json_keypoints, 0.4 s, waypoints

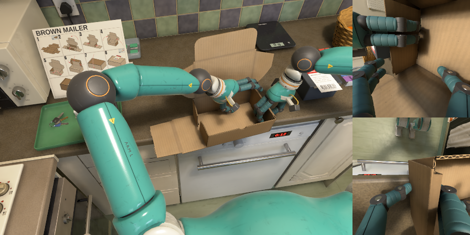R 442 -155 969, -5 27 -96, -12 95 27, 4, tips 0 -6 142, 12 15 145, -12 15 145. L 500 -95 1010, 19 -74 -65, -8 65 -76, 106, tips 0 62 145, 12 -61 147, -12 -60 147. Base. Camera -15 183 1617, 62 -5 -79, -14 -99 -5
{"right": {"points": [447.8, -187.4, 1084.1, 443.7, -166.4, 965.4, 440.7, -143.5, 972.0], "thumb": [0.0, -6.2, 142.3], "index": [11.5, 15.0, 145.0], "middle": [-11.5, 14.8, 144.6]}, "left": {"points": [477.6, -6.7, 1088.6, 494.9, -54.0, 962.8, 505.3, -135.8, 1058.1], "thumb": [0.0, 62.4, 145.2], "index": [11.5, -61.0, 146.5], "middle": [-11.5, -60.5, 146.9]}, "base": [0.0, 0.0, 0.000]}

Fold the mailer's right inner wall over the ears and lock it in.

{"right": {"points": [447.2, -178.5, 1085.9, 444.2, -162.9, 966.5, 441.7, -143.5, 970.8], "thumb": [0.0, 14.7, 130.3], "index": [11.5, -2.9, 137.1], "middle": [-11.5, -1.2, 137.7]}, "left": {"points": [478.8, -14.4, 1107.1, 492.0, -42.8, 974.6, 505.2, -139.0, 1058.9], "thumb": [0.0, 64.4, 145.3], "index": [11.5, -60.1, 147.0], "middle": [-11.5, -60.4, 146.2]}}
